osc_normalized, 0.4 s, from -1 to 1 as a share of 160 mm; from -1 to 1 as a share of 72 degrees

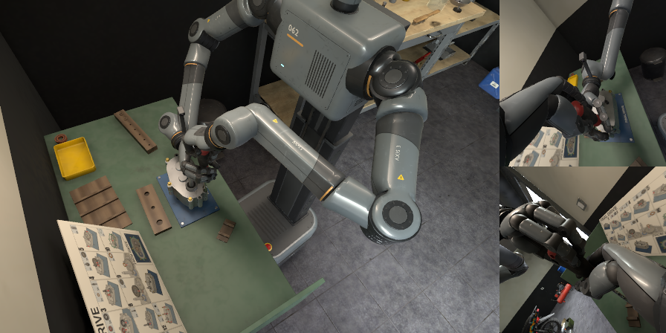R 418 -5 1089, -49 87 1, 87 49 -1, 4, tips 17 37 123, 24 57 125, 6 57 125, -14 57 121. L 433 -29 1139, 0 1 -100, -28 96 1, 26, tips 17 -25 123, 25 -67 125, 6 -68 124, -13 -40 61. Base. Camera 698 392 1807, -42 -39 -82, -77 63 10

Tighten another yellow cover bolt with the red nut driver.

[0.000, 0.000, 0.000, 0.000, 0.000, 0.000, 0.93, 0.000, 0.000, 0.000, 0.000, 0.000, 0.000, 0.000, 0.000, 0.000, 0.000, 0.000, 0.000, 0.002, 0.002, 0.005, -0.002, 0.003, -0.417, 0.78, -0.007, -0.002, -0.002, 0.000, 0.000, 0.000, 0.000, 0.000, 0.000, 0.000, -0.006, -0.009, 0.000, 0.000, 0.000]
